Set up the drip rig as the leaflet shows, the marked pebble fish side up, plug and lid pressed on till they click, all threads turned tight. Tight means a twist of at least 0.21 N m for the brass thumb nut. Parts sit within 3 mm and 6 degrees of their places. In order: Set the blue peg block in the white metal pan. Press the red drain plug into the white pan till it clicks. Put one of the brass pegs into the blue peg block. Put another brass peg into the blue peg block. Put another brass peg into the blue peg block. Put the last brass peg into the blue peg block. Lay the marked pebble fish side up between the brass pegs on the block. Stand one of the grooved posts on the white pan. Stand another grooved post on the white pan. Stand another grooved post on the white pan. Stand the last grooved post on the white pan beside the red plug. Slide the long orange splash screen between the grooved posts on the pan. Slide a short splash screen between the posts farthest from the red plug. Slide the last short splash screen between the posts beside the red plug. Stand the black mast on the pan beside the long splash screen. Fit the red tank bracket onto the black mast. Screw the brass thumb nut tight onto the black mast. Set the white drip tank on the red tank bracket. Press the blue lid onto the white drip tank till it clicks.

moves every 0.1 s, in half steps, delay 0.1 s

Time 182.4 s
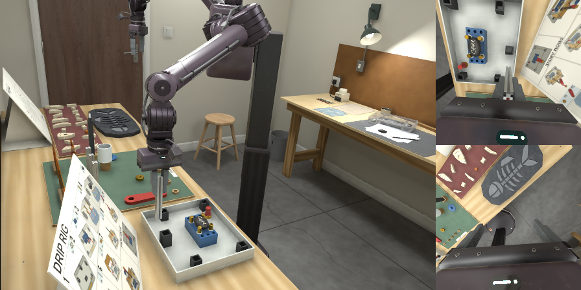C523 R410569678500600500511500599110e474485717 L475627457499600500413499451016e526515494

L575494425
L571492422
L569494421
L566498425
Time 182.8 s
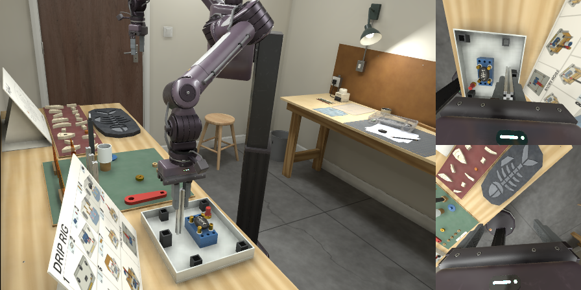C523 R410569678500600500511500599110e474485717 L491627439499600500413500451016e525514493

L556506437
L542514454
L522520475
L508518494
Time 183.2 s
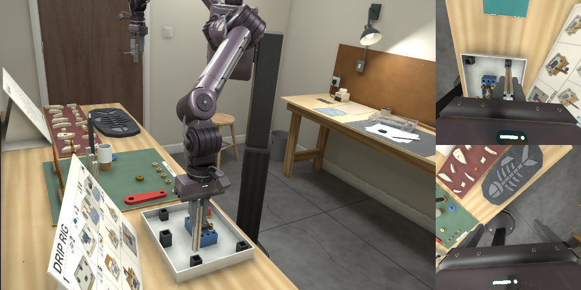C523 R410569678500600500511500599110e474485717 L500630429499600500413500451016e520518492

L504508500
L503500503
hold
hold
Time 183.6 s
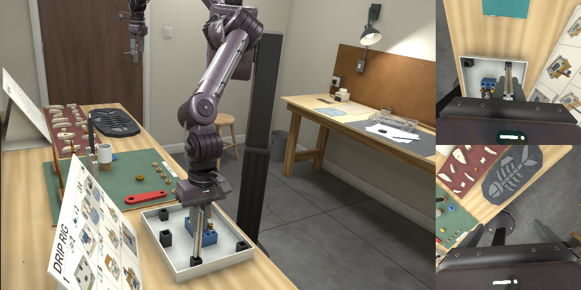C523 R410569679500600500511500599110e474485717 L500631429500600500413500451016e520519491

hold
hold
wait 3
L503498501
L502500499
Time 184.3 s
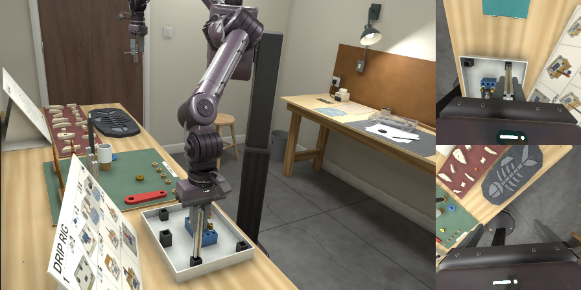C523 R410569678500600500511500599110e474485717 L500631428500600500413500451016e519519491

L502502499
L503504501
L503504503
L503504503
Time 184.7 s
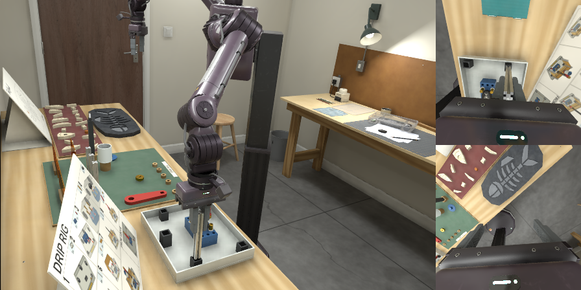C523 R410569678500600500511500599110e474485717 L500633428500600500413500451016e519520491

L503506503
L501506502
L501506502
L502506504
